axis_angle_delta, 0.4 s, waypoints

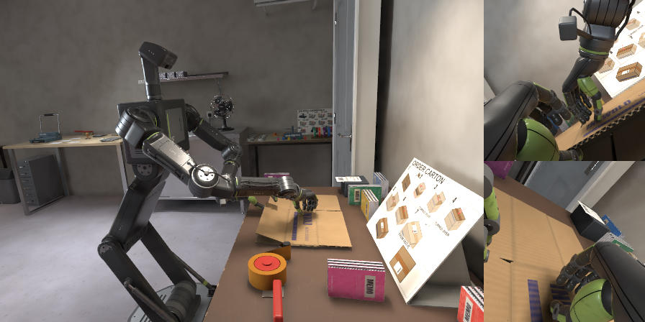R 616 0 35, 15 27 -95, 47 83 31, 20, tips 14 30 124, 21 64 125, 4 64 125, -12 65 122, -27 67 109. L 482 10 61, 80 -2 -61, -61 1 -80, 38, tips 15 -19 124, 21 -72 125, 4 -72 125, -12 -73 122, -27 -75 109. Base. Camera 593 -1136 528, -19 95 -23, 98 18 -7

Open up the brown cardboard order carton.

right position: -0.3 -0.2 -0.8; rotation: -0.01 0.13 0.99 0.4; gripper: 3.1; thumb: 0.2 -1.1 0.3; index: 0.0 0.0 0.0; middle: 0.0 0.0 0.0; ring: 0.0 0.0 0.0; little: 0.0 0.0 0.0
left position: 2.6 -0.1 2.0; rotation: 0.02 1.00 0.00 17.0; gripper: 2.3; thumb: 0.1 -1.1 -0.2; index: 0.0 -0.1 0.0; middle: 0.0 0.0 -0.1; little: 0.0 0.0 0.0
base: 0.0 0.0 0.0
